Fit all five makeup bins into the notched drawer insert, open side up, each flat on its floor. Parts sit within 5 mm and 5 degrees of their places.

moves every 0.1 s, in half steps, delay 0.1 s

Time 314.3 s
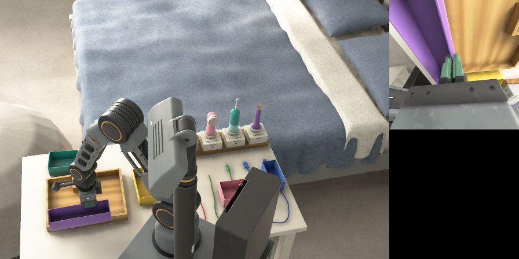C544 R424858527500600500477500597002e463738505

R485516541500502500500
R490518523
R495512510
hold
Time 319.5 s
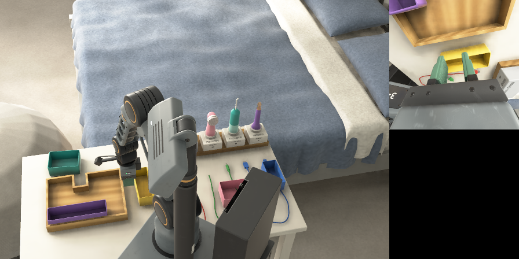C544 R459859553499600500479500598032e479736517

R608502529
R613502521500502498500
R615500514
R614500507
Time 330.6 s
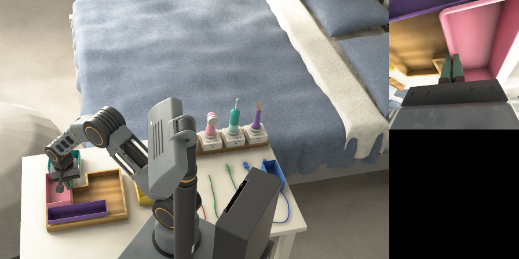C544 R402866551504600500403504478002e449757517

R502510500497500508500
R502510500
R502510500
R500510500
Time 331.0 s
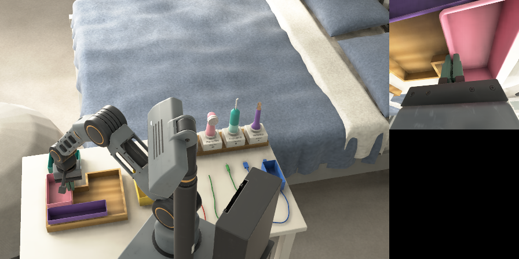C544 R402868551500600499402500478002e449757518

R500510502
R500510502
R500510502
R500510500
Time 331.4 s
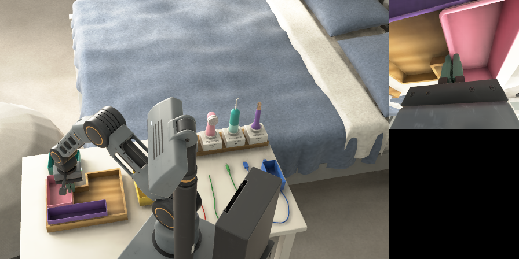C544 R402871552500600499402500478002e448759519

R500510500
hold
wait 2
R500502498500500500514
R500502498500500500513
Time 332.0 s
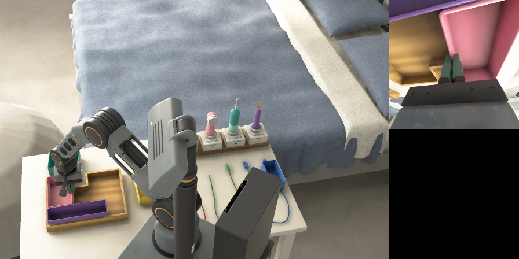C544 R402872552500600499402500478002e448760519

hold
hold
hold
hold
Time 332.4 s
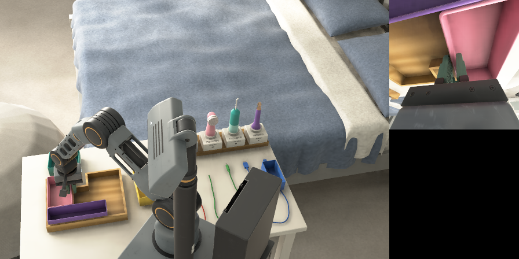C544 R402873551500600499402500478015e448760519

hold
hold
R500480502
R500458504
R503446518500502500500
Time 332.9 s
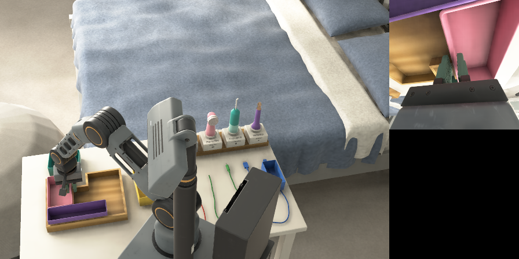C544 R402870552500600499402500478015e448759519

R503448538500504500517
R501462566500506500500
R501478588500506500500
R504492597500508498500
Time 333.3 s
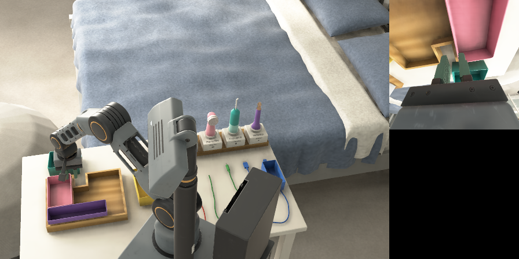C544 R403861562500600499402499481025e452756520

R504496599500508500500
R503500587502506500500
R502502574502506500500
R501502556
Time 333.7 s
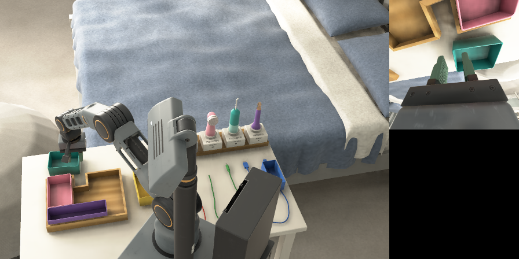C544 R403860581500600500401500486032e453764530

R500500544
R500500524
hold
R500500500
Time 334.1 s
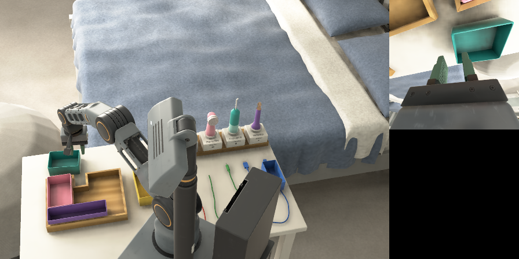C544 R403860589500600500401500487032e453770534

R500500500
R500504500
R500518502500502500500
R500534506
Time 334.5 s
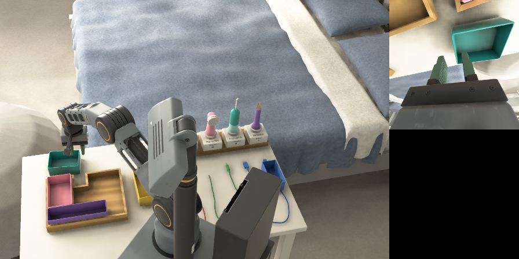C544 R403860589500600500401500487032e453770534

R501548508
R502552504
R500544502
R498532502
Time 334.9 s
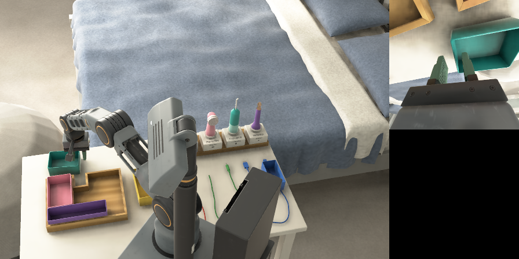C544 R404870590500600500401500488032e452777536

R500516500
hold
hold
R500500500500500500468
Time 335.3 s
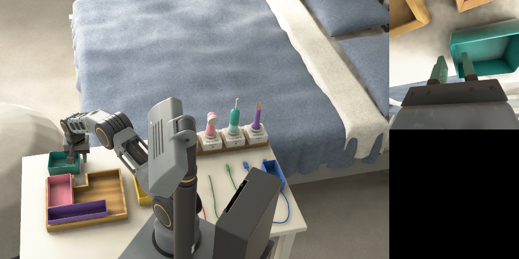C544 R403873590500600500401500488032e452780537

hold
hold
hold
hold
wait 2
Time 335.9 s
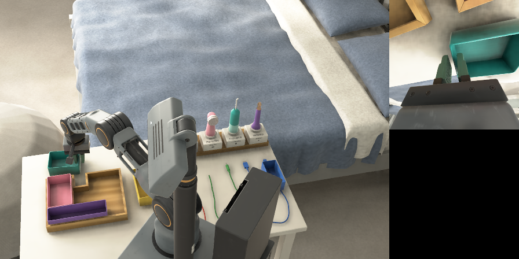C544 R403873590500600500401500488011e451780537

hold
hold
hold
R500480500
R502458500
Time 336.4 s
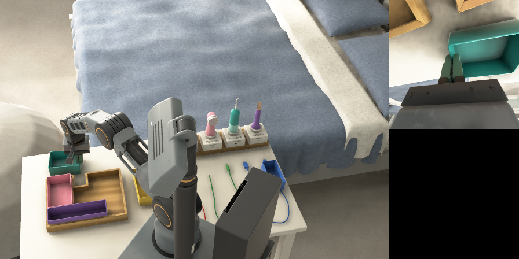C544 R403873590500600500401500488002e452780537

R506434497500498500500
R519424494
R544424484500496500500
R568438474500496500500
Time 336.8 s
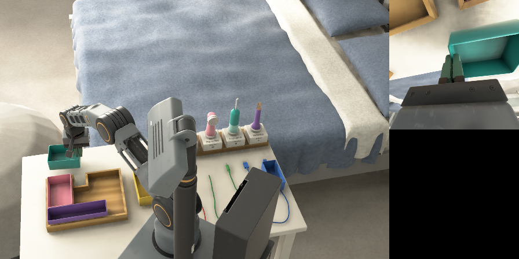C544 R406859589500600500401500487002e456766533

R586462461500496500500
R592484451498494500500
R584496435498494500500
R569498417500496500500
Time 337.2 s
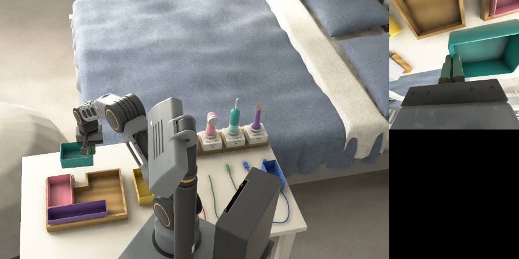C544 R424853580500600500401500483002e466749527

R546500405500496500500
R528502402498496500500
R515506411498496500500
R510508423500496500500
